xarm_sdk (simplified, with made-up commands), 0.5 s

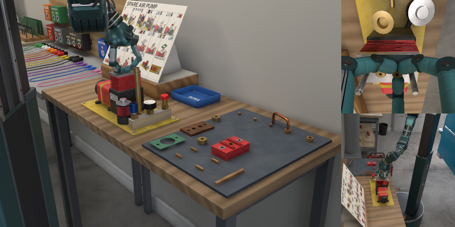R 58 521 140, 0 0 -100, -99 -15 0, 10, tips 0 -11 136, 8 4 136, -17 10 136. Base. Camera 253 -648 468, -3 93 -38, 100 2 -3
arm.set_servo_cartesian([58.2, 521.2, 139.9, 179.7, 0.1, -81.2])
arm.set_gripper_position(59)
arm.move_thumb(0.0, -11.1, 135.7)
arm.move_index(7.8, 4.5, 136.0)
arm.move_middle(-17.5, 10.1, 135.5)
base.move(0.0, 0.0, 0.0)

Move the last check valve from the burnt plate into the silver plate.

arm.set_servo_cartesian([58.2, 521.4, 137.8, 179.7, 0.1, -81.2])
arm.set_gripper_position(44)
arm.move_thumb(-1.0, -11.1, 135.7)
arm.move_index(6.7, 4.5, 134.9)
arm.move_middle(-16.5, 9.1, 134.5)
